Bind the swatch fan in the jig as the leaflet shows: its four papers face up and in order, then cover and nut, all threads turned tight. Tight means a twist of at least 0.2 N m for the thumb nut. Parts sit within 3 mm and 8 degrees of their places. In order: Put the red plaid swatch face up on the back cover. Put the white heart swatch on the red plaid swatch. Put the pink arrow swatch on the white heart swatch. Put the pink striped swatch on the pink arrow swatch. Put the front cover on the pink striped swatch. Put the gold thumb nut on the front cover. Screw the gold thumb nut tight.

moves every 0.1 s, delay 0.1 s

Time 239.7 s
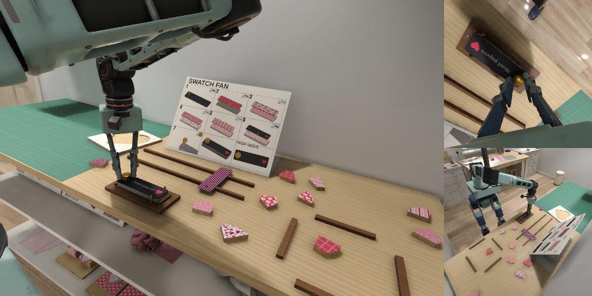C523 R443593405500600500411500454025e502490348

R500500500500516500496
R500501500500540500500e498495500
R500501500500554500500
R500501500500558501500
R500502500500559501500e496491500
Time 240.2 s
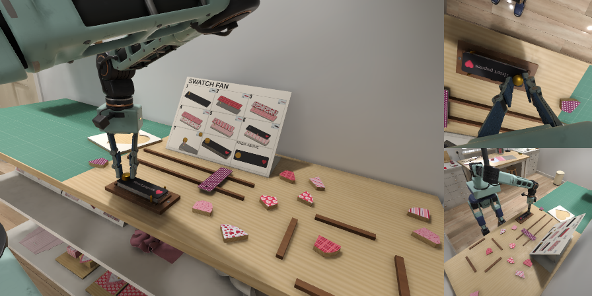C523 R443593405500600500401500513024e500487348

R500502500500559500500
R500502500499559500500
R500502500500558501500e494492501
R500502500500559500500
R500502501500559500500
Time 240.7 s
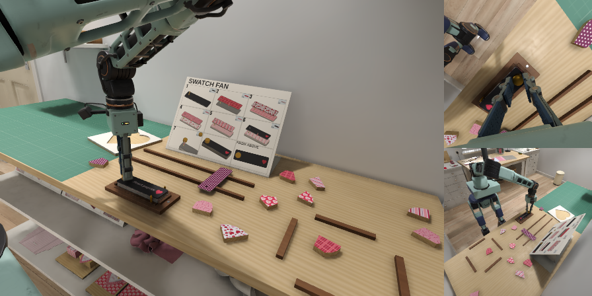C523 R443593405500600500469500595025e497481349

R500502501500559500500
R500502501500559500500
R500502501500559500500e491489501
R500502500500558500500
R500502501500559500500
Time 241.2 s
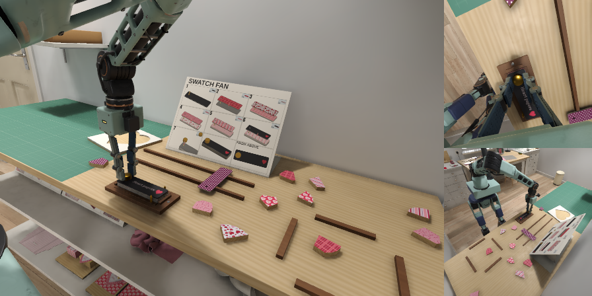C523 R443593405500600500573500569025e491474350

R500502501500558500500
R500502501500559500500
R500502501500559500500
R500502501500559500500
R500502501500559500500
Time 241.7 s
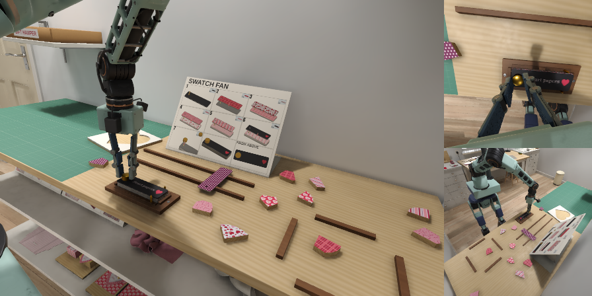C523 R443593405500600500594500465025e482466350

R500503501500559500500
R500503501500559500500
R500503501500559500500
R500503501500559500500
R500503501500558500500
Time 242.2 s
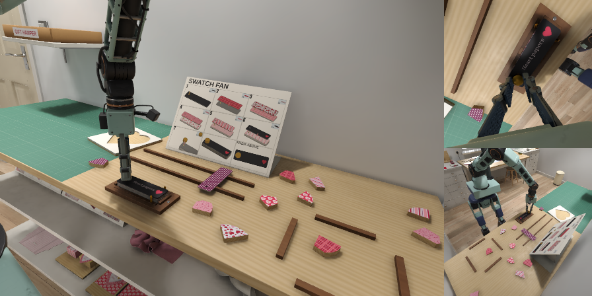C523 R443593405499600500509500400025e472460351

R500503501500559499500
R500503501500558499500
R500503501500557500500
R500503501500544500500e479495501
R500503501500520500500
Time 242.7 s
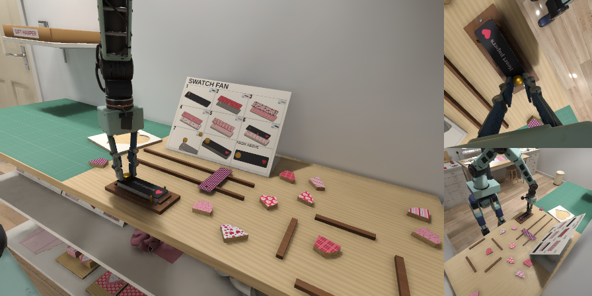C523 R443593405500600500417500445025e460455351

R500503501500505500500
hold
hold
R500500500
hold
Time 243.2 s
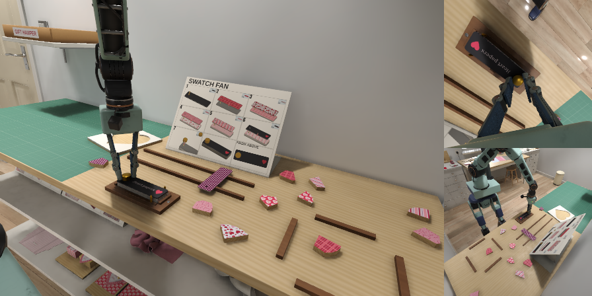C523 R443593405500600500411500454025e459455351

hold
hold
R500501501500500500510
R500501501500500500509
hold
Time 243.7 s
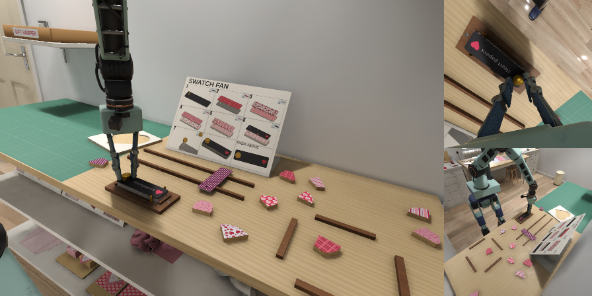C523 R443593405500600500411500454034e459455351

hold
R500499499500490500500
R500499500500467500500
R500500500500449500500
R500500500500442500500
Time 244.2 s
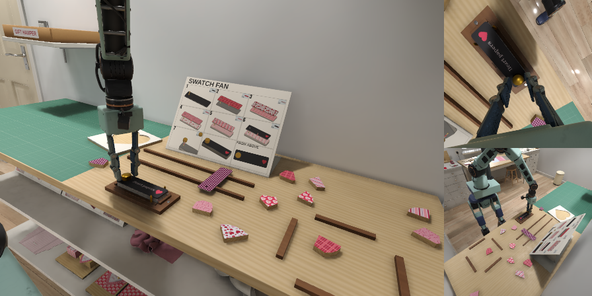C523 R443593405500600500440500420034e464457351

R500500500500441500500
R500500500500441500500
R500500500501442500500
R500500500501442500500
R500501499500442500500
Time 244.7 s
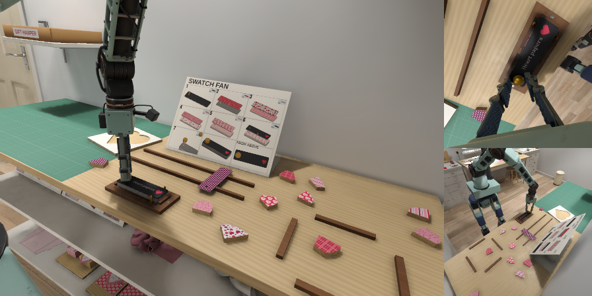C523 R443593405500600500545500411034e476462350

R500500500500441500500
R500500500500442500500
R500500500500442500500
R500500500501441500500
R500500500501441500500
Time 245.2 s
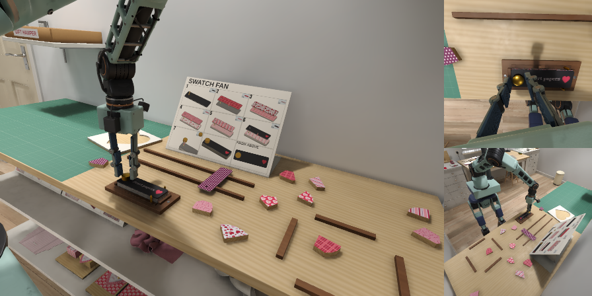C523 R443593405500600500600500503034e486469350

R500501500500442500500
R500501500500442500500
R500500500500442500500
R500500499500441500500
R500500500500441500500
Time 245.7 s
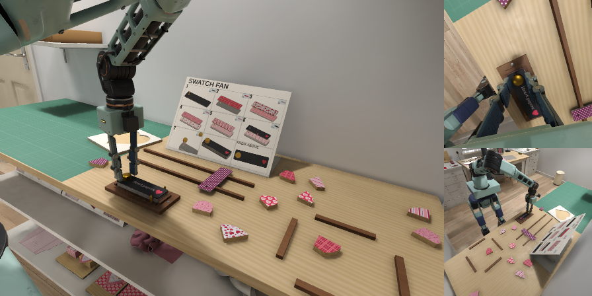C523 R443593405500600500541500591034e494477349

R500500500501442500500
R500500500501442500500
R500500500500441500500
R500501500500442499500
R500501500500441499500e508513499
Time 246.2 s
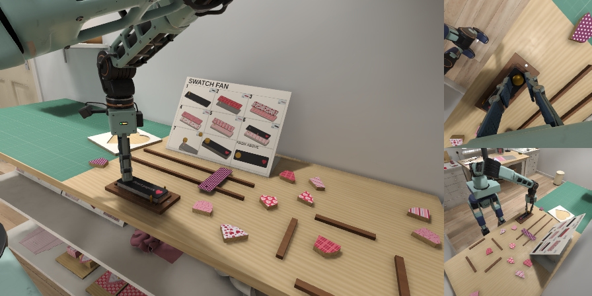C523 R443593405500600500436500577034e498483349

R499500499500442500500
R500500500500442500500
R500500500500441500500
R500500501500441500500
R500500500500450500487e505510499
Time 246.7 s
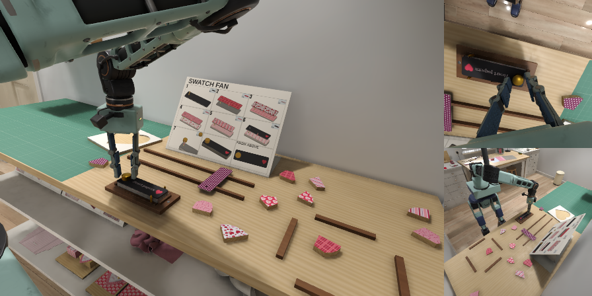C523 R443593405500600500403500477034e501489348

R500500500500473500500
R500500500
hold
hold
hold
R500501500500509500495
